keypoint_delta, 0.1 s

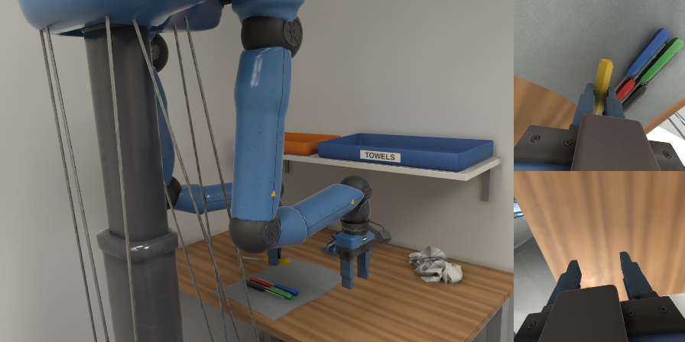R 216 500 1042, 0 100 0, 70 0 71, 59. L 25 552 1306, 0 100 0, -39 0 -92, 18. Camera 623, -1 20 98, 100 5 0

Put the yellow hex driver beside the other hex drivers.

R500500500 L506504465504499518496499483
